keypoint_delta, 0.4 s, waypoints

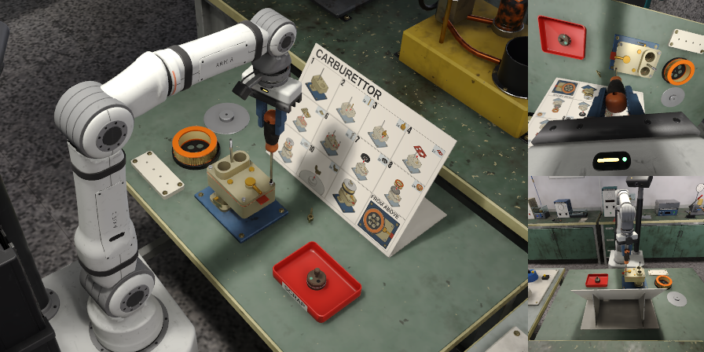R 12 1010 1081, 0 100 -1, -82 0 57, 31. Base. Camera 1292, 0 73 68, 100 0 0

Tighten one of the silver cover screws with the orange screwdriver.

R501496500479501528522500473 B500500500
